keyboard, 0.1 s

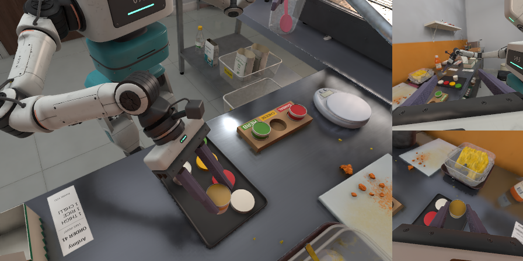R 50 468 230, 56 75 -35, -53 0 -85, 49. L 160 288 749, -51 12 -85, -86 -3 51, 128. Base. Camera 580, 1 76 65, 100 -1 0

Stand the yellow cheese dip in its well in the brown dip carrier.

R> d13 r1 w18 q1 x3
